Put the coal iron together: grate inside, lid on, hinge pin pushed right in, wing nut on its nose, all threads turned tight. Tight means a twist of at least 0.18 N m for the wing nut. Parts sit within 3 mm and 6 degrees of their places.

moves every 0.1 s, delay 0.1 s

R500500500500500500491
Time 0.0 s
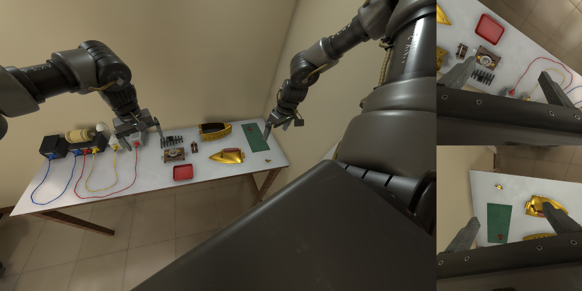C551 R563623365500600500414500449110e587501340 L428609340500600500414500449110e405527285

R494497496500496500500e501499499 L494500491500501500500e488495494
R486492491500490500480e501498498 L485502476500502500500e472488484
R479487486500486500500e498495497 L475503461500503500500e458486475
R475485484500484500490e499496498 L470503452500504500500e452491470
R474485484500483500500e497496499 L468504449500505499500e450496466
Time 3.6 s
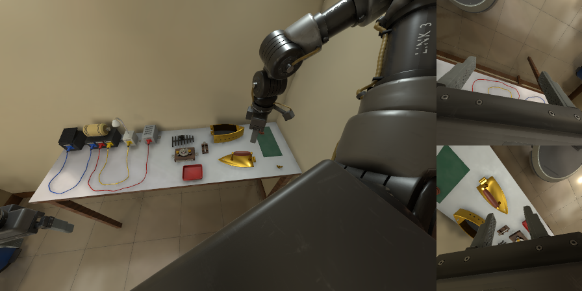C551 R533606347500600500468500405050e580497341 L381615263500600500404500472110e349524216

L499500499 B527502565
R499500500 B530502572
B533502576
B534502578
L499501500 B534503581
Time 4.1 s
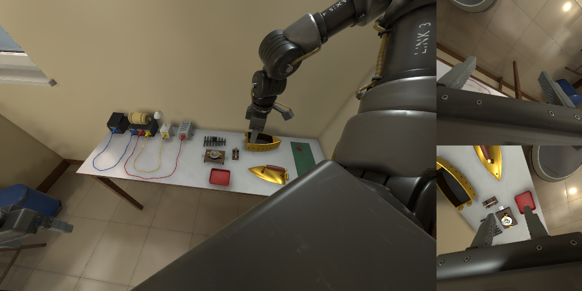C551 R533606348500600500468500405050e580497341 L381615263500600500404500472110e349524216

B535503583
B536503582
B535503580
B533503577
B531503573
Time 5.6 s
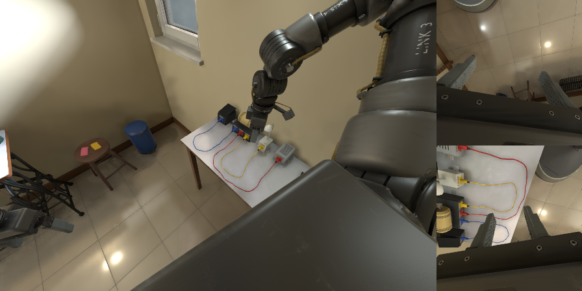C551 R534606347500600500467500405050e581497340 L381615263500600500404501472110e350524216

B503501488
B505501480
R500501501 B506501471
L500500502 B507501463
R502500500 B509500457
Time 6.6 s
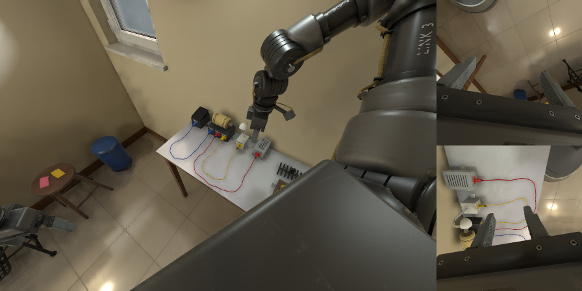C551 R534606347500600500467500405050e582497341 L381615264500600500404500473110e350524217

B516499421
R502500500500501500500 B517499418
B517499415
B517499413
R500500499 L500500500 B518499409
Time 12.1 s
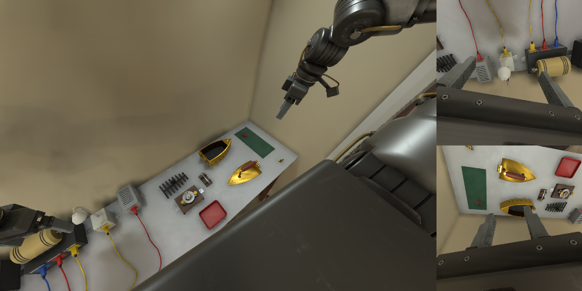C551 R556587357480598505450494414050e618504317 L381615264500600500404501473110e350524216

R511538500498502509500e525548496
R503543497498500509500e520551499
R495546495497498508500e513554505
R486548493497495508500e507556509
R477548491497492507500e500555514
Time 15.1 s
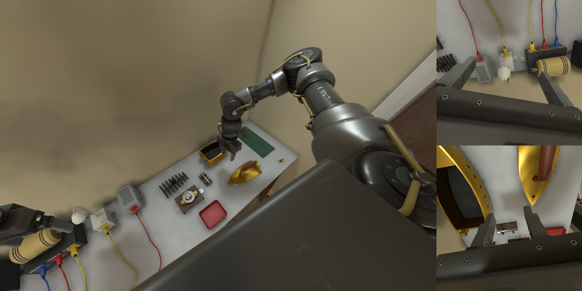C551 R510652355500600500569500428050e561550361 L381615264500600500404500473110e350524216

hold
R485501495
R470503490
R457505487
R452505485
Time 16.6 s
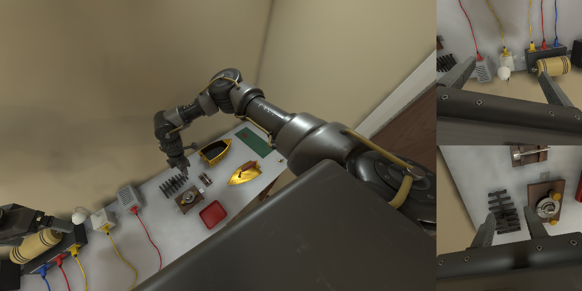C551 R452659337500600500569500428050e504560347 L381615264500600500404500473110e350524216

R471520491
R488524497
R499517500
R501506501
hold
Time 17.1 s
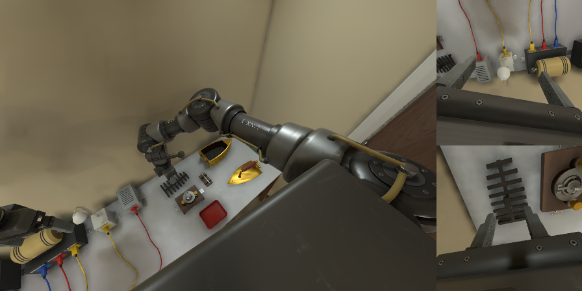C551 R439668333500600500569500428050e491568337 L381616264500600500404501473110e350524217

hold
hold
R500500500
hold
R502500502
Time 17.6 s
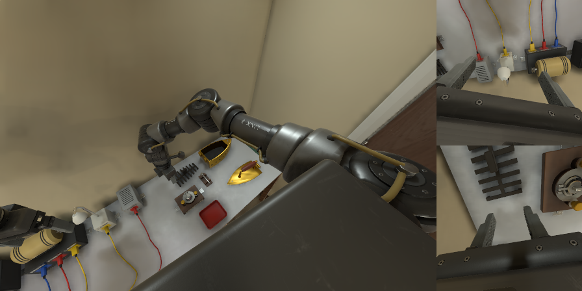C551 R439669333500600500569500428050e491568337 L381616264500600500404501473110e350524217

R508499509
R516499519500499500500
R522499527
R525499531
R523499527500499500500
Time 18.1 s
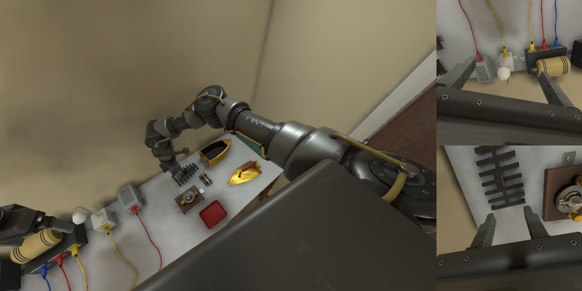C551 R445668340500600500570500428050e497567342 L381616264500600500404501473110e350524217

R517500520
R509500511
hold
hold
hold
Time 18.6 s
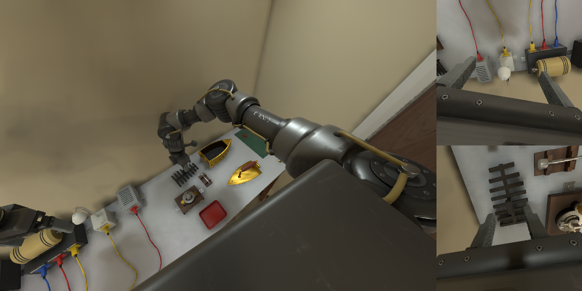C551 R452668349500600500571500429050e503566346 L381616264500600500404500473110e350524216

hold
hold
hold
R500501500
hold
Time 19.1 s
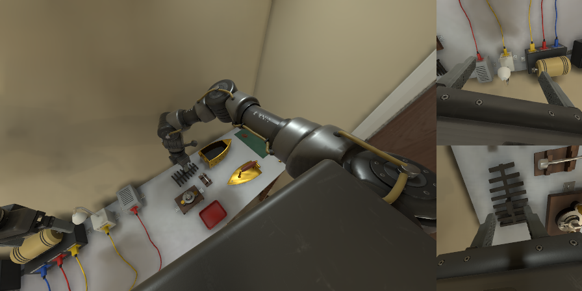C551 R452668349500600500570500429050e503566346 L381616264500600500404500473110e350524216

hold
hold
R502511500
R502522500499500500500e498512495
R502526500
R500522501
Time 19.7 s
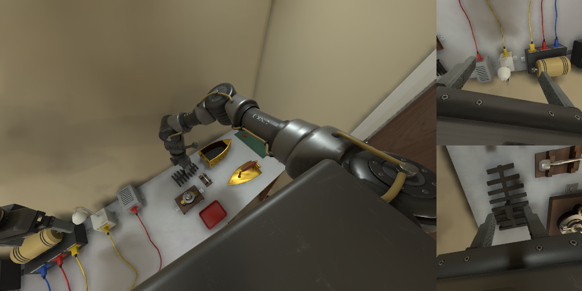C551 R453673349500600500570500429050e503569345 L381615264500600500404500473110e350524217

R500514500
R501505500
hold
R500500500500500500460
R500500500500500500460
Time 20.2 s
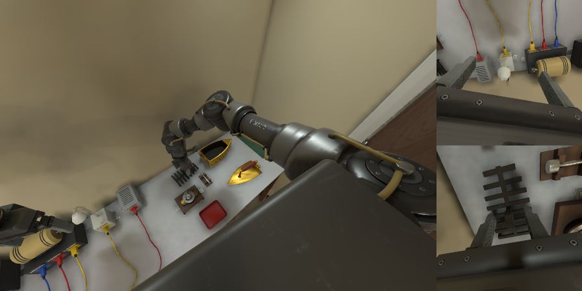C551 R453679349500600499571499429050e502573343 L381615264500600500404500473110e350524216

R500500500500500500460
R500500500500500500461
hold
hold
hold
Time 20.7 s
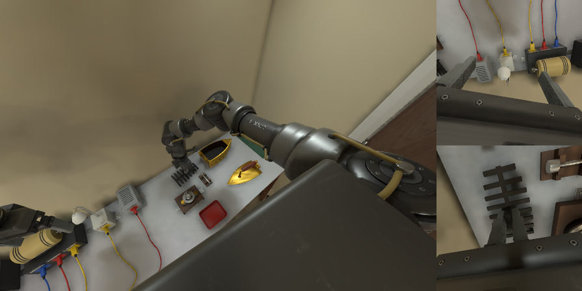C551 R453679350500600499571499429012e502573343 L381615264500600500404500473110e350524216

hold
R500484499
R501467500500500500500
R504453504
R510449507
R518450514500501500500e522463518
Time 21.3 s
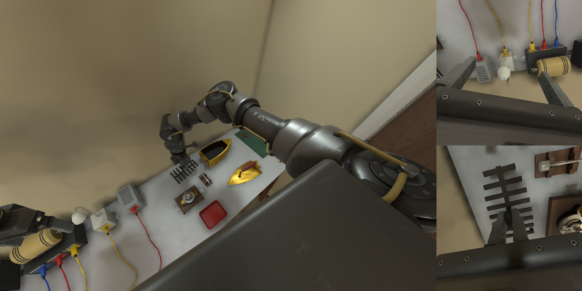C551 R453668350500600500571500429012e505565347 L381615263500600500404501473110e350524216

R526457520500502500500e529467518
R533467525499503500500e535473517
R538475529499503500500e538478516
R540481530500502500500
R541483531500502500500
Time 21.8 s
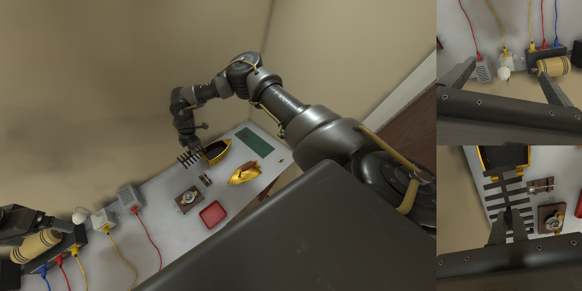C551 R467648361500600499568500427012e521550356 L381616264500600500404501473110e350524216

R541485530500503500500
R541488531500503500500
R537503527500503500500
R530519523
R518529513
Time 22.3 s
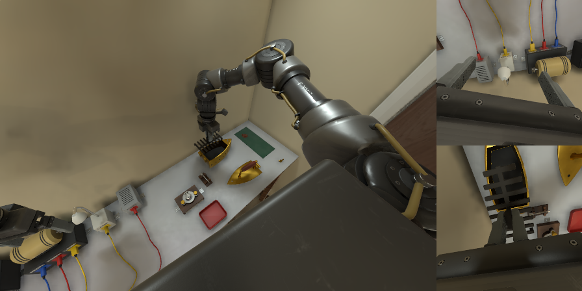C551 R488643376499600499564500424012e540545361 L381615264500600500404500473110e350524216

R507528505e497516500 Le500500500
R500517500e495508500
hold
hold
hold
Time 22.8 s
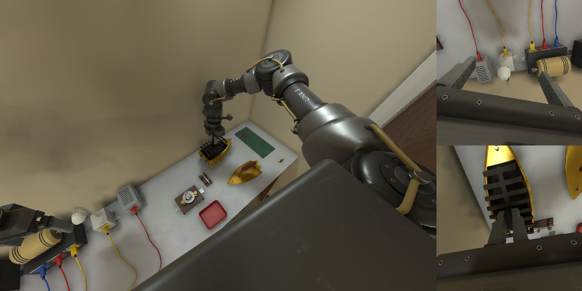C551 R493653380500600499564499423012e541551360 L381615263500600500404500473110e350524216

hold
hold
R500511500500501499500
R501523500
R501533500
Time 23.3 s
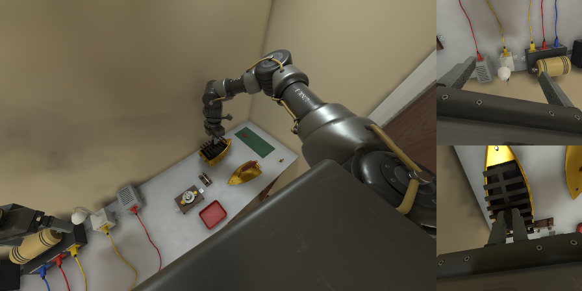C551 R493655380500600499564499423012e540552360 L381615263500600500404500473110e350524216

R501534501
R501532500
R500528499
R500521499
R500514499
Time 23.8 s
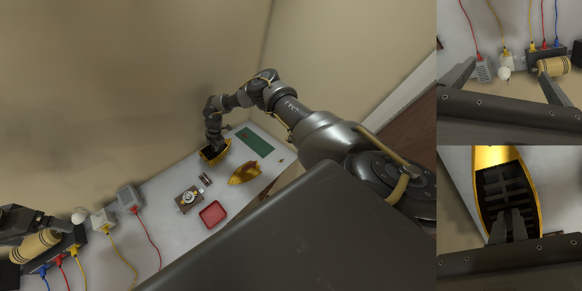C551 R493672380501600499563499423012e536565358 L381615263500600500404500473110e350524216

R500506500
hold
hold
hold
R500502500500501500520
hold
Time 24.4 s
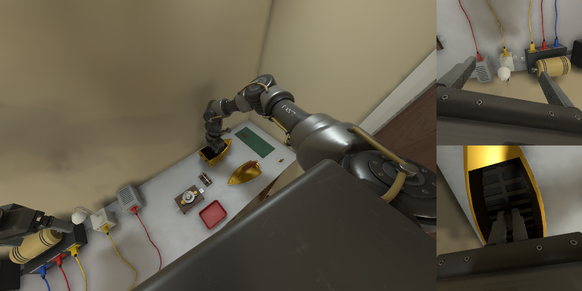C551 R493676380500600500563499423012e535568358 L381615264500600500404500473110e350524216

hold
R500500500
R500490500
R500474500
R504460498500500500503e513468507
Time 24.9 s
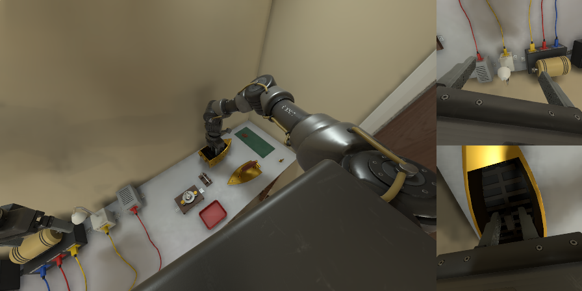C551 R493675380501600499563499422032e536567358 L381615263500600500404500473110e350524216

R512455492501500499500
R524461485502501497508
R537477478502502495500
R546490473503503494507
R549494471503503495500
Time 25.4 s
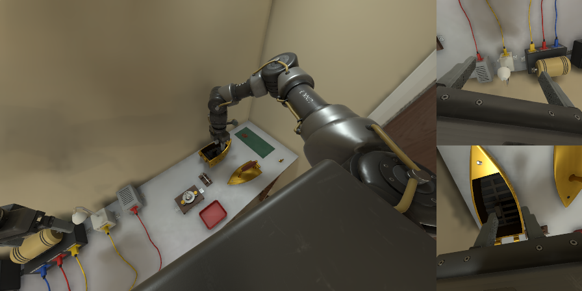C551 R502657374504600502562499421043e549553361 L381615264500600500404501473110e350524217

R549495470504503495508e534493498 Le500499500
R550495470504503494500e531493497 Le500499500
R548495470504503494507e528495497
R548498470503503494500e527498497
R538507476503503495500e519507497
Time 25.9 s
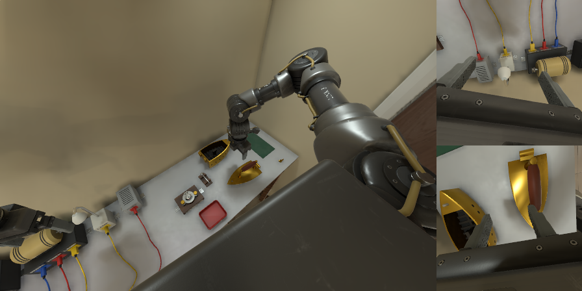C551 R528654359514599510557500418065e566550360 L381615264500600500404501473110e350524216

R522520487e507516498
R509523495e498516499
R502513499
hold
hold
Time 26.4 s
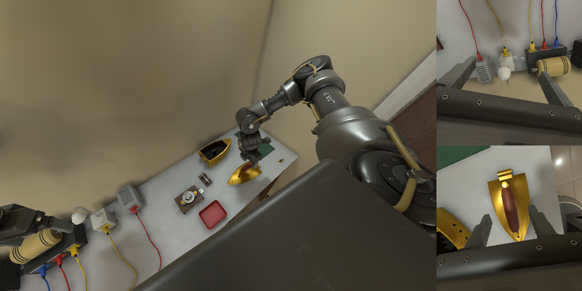C551 R539661352518598512555500416065e571554359 L381615263500600500404500473110e350524216

hold
hold
R500509500
R500517500500501500500e499517498
R501521499e503522497
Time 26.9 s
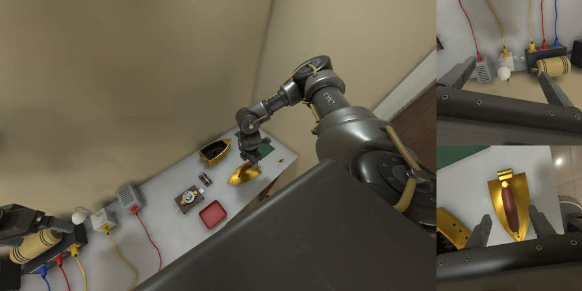C551 R539662352518598512555500416065e571555359 L381615264500600500404500473110e350524216

R501520499e502520497
R501519499
R500517500
R500510500
hold
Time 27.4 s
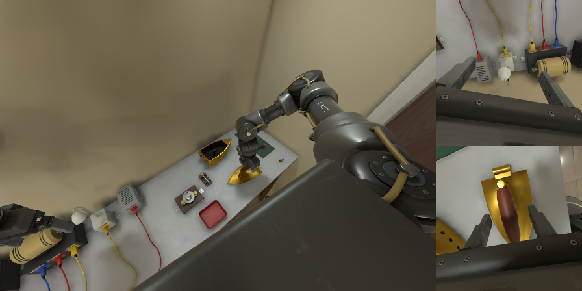C551 R539672352518598511554500416065e570565358 L381615264500600500404500473110e350524216

R500500500
R500500500500500500460
R500500500500500500460
R500500500500500500460
R500500500500500500460
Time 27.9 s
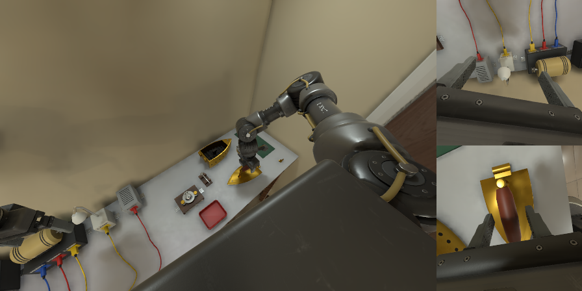C551 R539673352518598512554500416048e570565358 L381615264500600500404500473110e350524216

R500500500500500500467
hold
hold
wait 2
R500482500
R499464500500499500500
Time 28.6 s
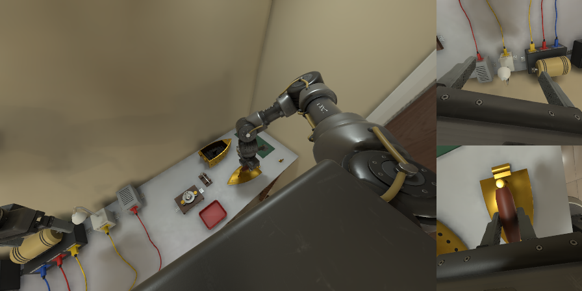C551 R539673352518598511554500416028e570565358 L381615264500600500404500473110e350524216

R495449503498492500500
R490442504496483500500
R483446508494471501500e504461501
R479457511492462501500e499470501
R477471513491457501500e497479501 Le500498502
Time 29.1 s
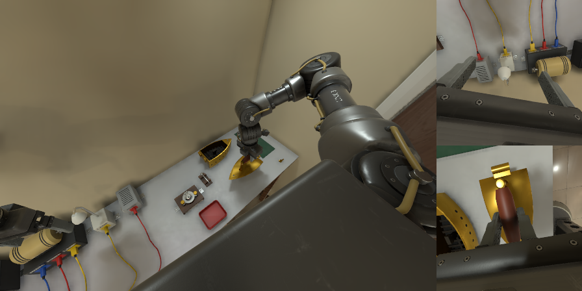C551 R535650354516598510572495431028e574550359 L381615264500600500404500473110e350524216

R477480514492456502500e495485501 Le501499501
R478487513493457503500e494490501 Le501502499
R477487512493457504500e493491501 Le500500498
R477487511494456504500e493489501
R477488511495457504500
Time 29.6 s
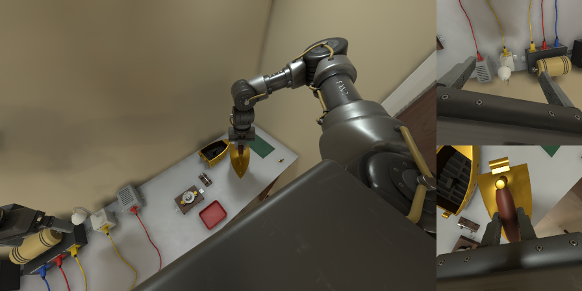C551 R524641360507600503600493504028e571543358 L381615263500600500404500473110e350523216

R477489512496457504500
R477489513497457505500
R477488513497456506500
R479488512498457506500e489490501
R479488511499456507500e487489500
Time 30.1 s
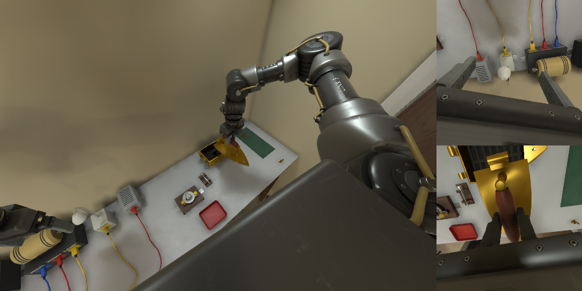C551 R512638367499600497567503574028e566540359 L381616263500600500404500473110e350524216

R478488511500456508500e486491500
R478489511500457508500e486492500
R477488513501457509500e484491500
R478495512502457509500e484497501
R478502512503458509500e483506502
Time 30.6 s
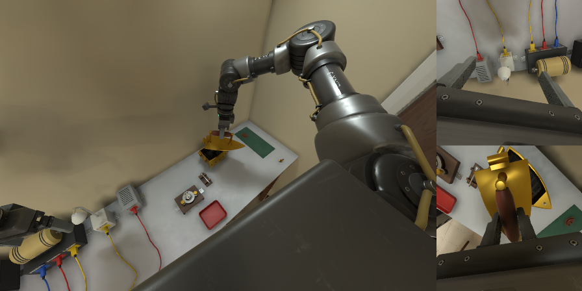C551 R500633374490599491493508599028e559535360 L381615263500600500404500473110e350523216

R482519510503462508500e483518503
R486533508503470507500
R492537504501483504500
R497531501500494502500
R501517499
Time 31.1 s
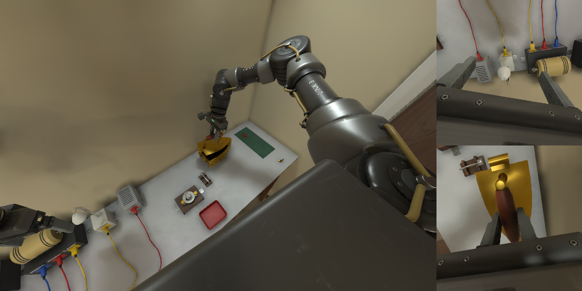C551 R491646379484598487438500578028e550545361 L381616263500600500404500473110e350524216

R502503498501500500500
hold
hold
hold
R500497500
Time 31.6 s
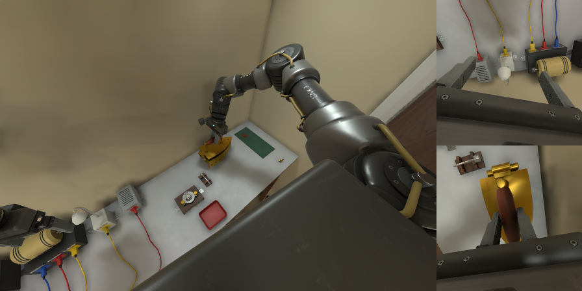C551 R491651379483598487437499578028e549548361 L381616263500600500404500473110e350524216

R500498500500499500500
R501501500500498500500
R501503499501497500500
R500506499
R500507499
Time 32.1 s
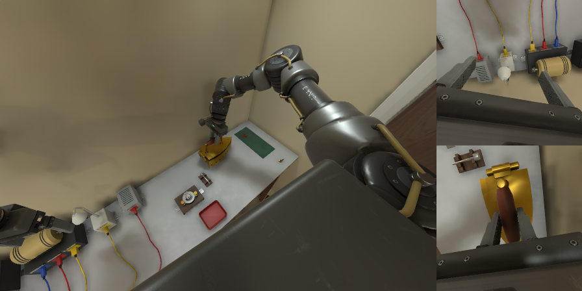C551 R492652379484598487435499576028e548549361 L381616263500600500404500473110e350524216

R500508499
R501505499
hold
hold
hold
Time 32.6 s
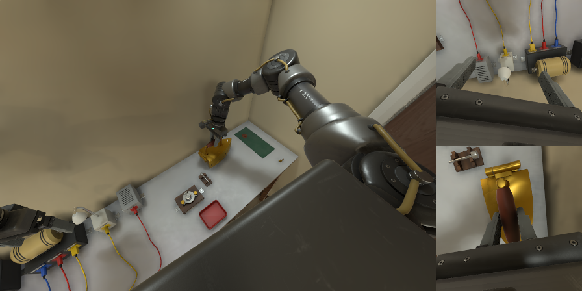C551 R491656379484598487435499576028e547552361 L381616264500600500404500473110e350524217

R501499501
R501498502
R501499502
R501500502
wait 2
R501503501500500500520
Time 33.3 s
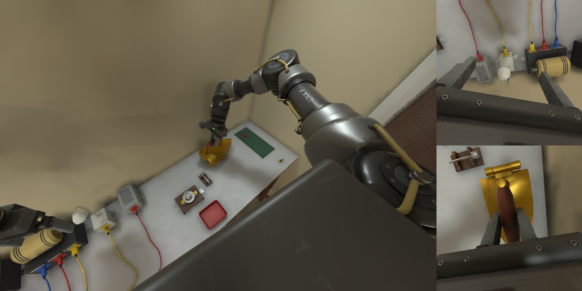C551 R492656379484598487435499576028e547552361 L381616264500600500404500473110e350524217

hold
hold
hold
R500497500
R500482499
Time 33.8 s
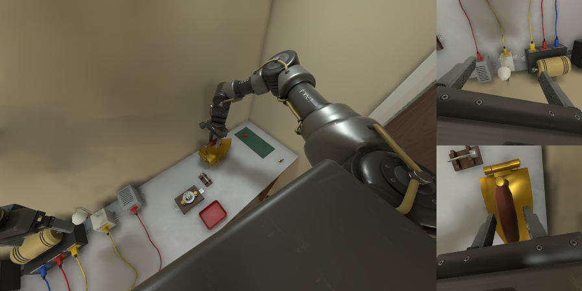C551 R492657379484598487435499576048e547552361 L381616263500600500404500473110e350524216

R500465499500502500500
R501453497499509498500
R501451493498519496500
R502463488496533494500
R502481484495544492500
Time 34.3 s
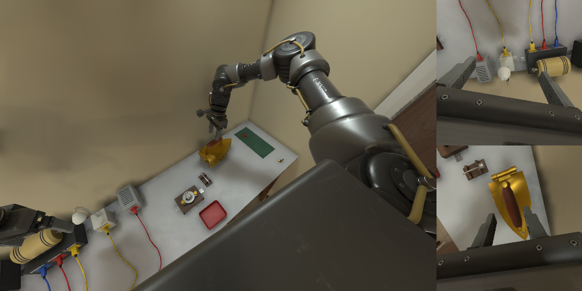C551 R492637377485598489451502587048e552541361 L381616264500600500404500473110e350524217

R503497483495550491500e503502500
R503507483496551491500e501507501
R503511483497551492500e500511501
R502513483498551493500
R502513483498551493500
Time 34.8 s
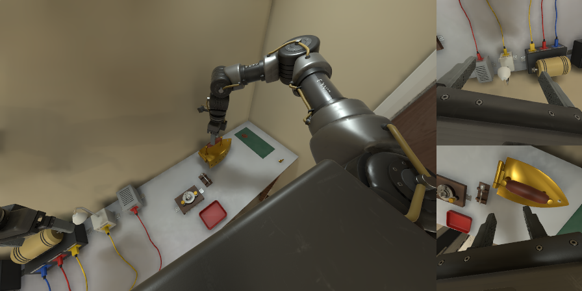C551 R493638368491599493538510592048e554543361 L381616264500600500404500473110e350524217

R502513482499552494497
R501513483500552495500
R500513484500551495500e491514501
R498513485500551495500e486511500
R495513486501552496500
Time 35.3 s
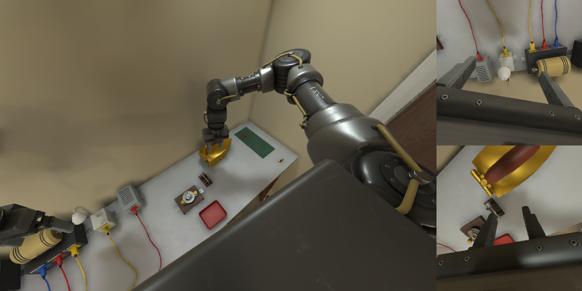C551 R494644360497600498597503523045e552550361 L381615264500600500404500473110e350523216

R493513488502551497500
R491514489503552497500e478508498
R489512491503551497500e474503498 Le500502500
R487512492504551498497e470502497
R486514492505552498500e472506496
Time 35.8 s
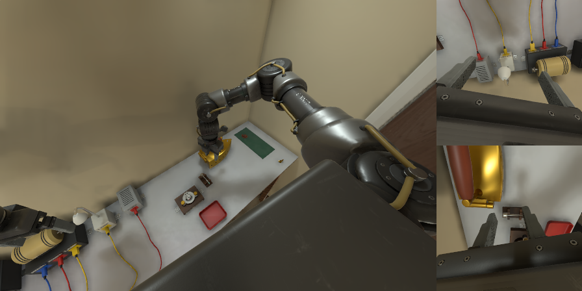C551 R489652354503600503577500436045e542555360 L381616264500600500404500473110e349523217

R485511493505551499500e474507495
R486513492506552500500e472506494
R486513493507551500500e471509492
R484512493507551501500e470506491
R484513493507551501500e471508490
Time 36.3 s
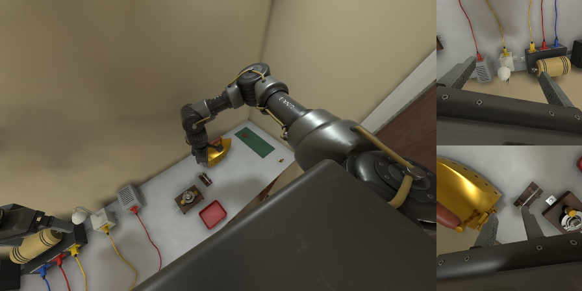C551 R482658350509599508495509401042e527559357 L381615264500600500404500473110e350524216

R485515493508551502500
R486518493509548502500
R490524496507533501500
R495529498503517501500
R499520500501506501500
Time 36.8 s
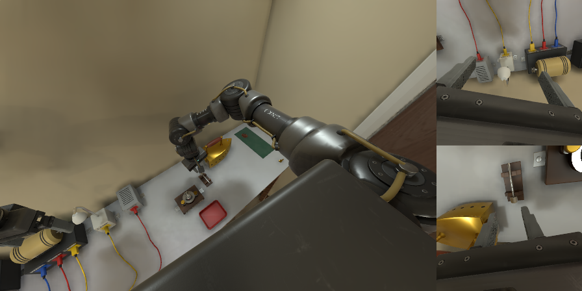C551 R475668347515598512428519433042e515568352 L381615264500600500404500473110e350524217

hold
hold
hold
hold
R500500500
